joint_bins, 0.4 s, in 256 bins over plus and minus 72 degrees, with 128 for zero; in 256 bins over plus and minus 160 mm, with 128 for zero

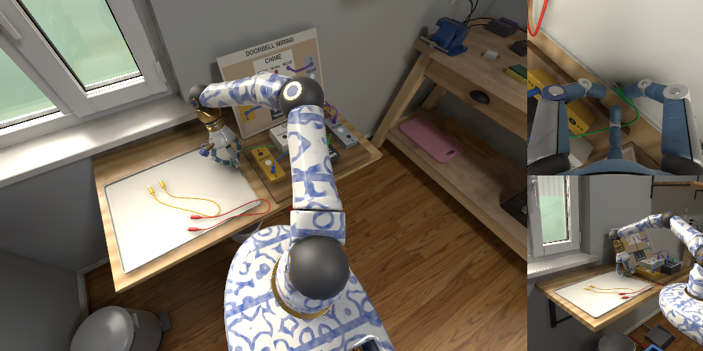R joints -157 -66 -121 82 -52 89 31, 509 49 863, -36 -18 -92, 91 17 -39, 29, tips 0 -23 133, 19 11 133, -20 12 133. Torso joints 527. Base. Camera 6 126 1538, 51 -19 -84, -35 -94 0

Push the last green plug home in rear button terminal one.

128 129 129 128 129 129 128 41 128 129 127 126 126 126 131 126 126 128 128 128 128
